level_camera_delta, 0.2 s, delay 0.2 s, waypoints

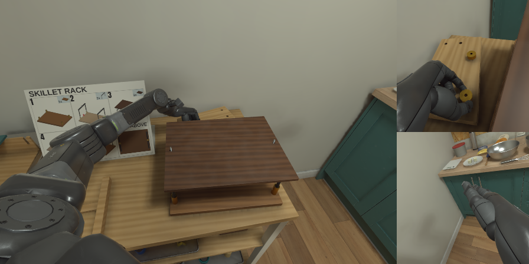R 471 347 228, -18 57 80, 98 0 22, 30, tips 56 104 74, 26 144 97, 5 153 102, -18 145 97, -40 122 85. L -16 559 611, 33 91 -27, -63 0 -77, 9, tips 16 -29 124, 15 -64 125, 6 -43 73, -10 -40 64, -21 -39 58. Base. Head 32 43. Camera 1129, 0 68 73, 100 0 0

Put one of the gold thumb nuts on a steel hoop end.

R500500500500500500499t500500500i500500500m500500500r500500500l500500500 L500470500500499500491t502477492i504520492m500500497r500500497l501500496 B499500500
